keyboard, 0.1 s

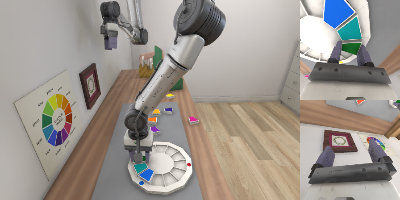R -206 146 899, -8 96 -28, 42 -22 -88, 94. L -54 472 475, 0 100 1, -99 0 13, 43. Base. Camera 514, -2 45 89, 100 4 0

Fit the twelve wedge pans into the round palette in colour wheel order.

L> a1 f1 x5
